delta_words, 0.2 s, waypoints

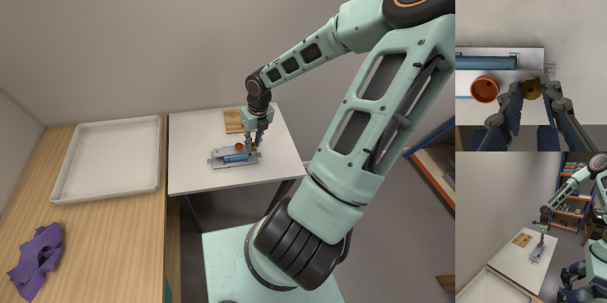R 100 620 457, 3 100 -2, 91 -2 42, 25. Base. Camera 713, 0 83 56, 100 0 0

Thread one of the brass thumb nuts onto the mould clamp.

R down 3 tipaway 0 close 25
